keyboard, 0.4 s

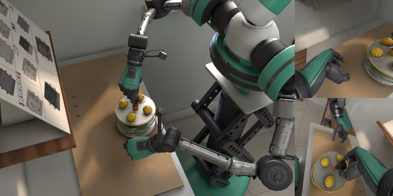R -47 961 809, 0 100 1, -28 1 -96, 16, tips 14 25 124, 16 68 125, 7 44 67, -10 40 59, -21 40 54. L -39 1041 630, -7 91 42, 99 0 15, 28, tips 15 -17 124, 15 -76 125, 6 -44 74, -10 -40 66, -21 -39 59. Base. Camera 1152, 0 77 64, 100 0 0

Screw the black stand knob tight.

R> a1 e47 x15 thumb 0 -2 0 index -1 3 1 middle 0 1 -3 little 0 0 -1 L> x1
